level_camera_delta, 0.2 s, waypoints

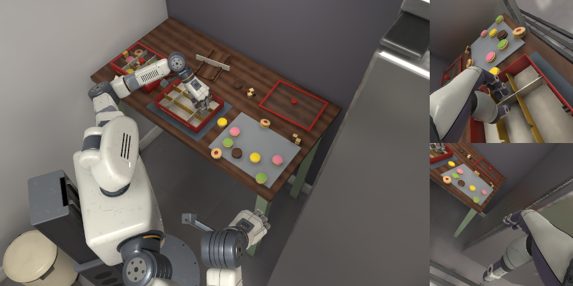R 54 903 312, 0 100 0, 58 0 81, 96, tips 15 -12 123, 21 106 124, 4 106 125, -13 107 122, -28 104 102. L -83 1200 973, 5 100 -2, -78 5 63, 16, tips 15 -31 124, 24 -62 125, 6 -62 125, -10 -40 64, -21 -39 57. Base. Camera 1238, -1 83 55, 100 1 0

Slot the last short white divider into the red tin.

R500500500 L501479507500494500500t500500500i500500500m501499500r500500501l501500501 B500500500
